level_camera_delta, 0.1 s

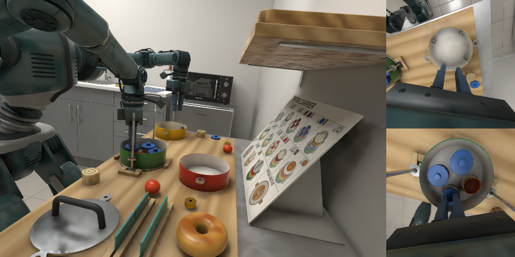R -169 239 643, 1 100 2, 34 1 -94, 13. L -52 163 926, 1 100 0, 64 -1 76, 23. Base. Camera 1127, 3 26 97, 99 -11 0

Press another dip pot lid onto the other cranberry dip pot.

R500489499499500500488 L501500500500500500500 B500500500
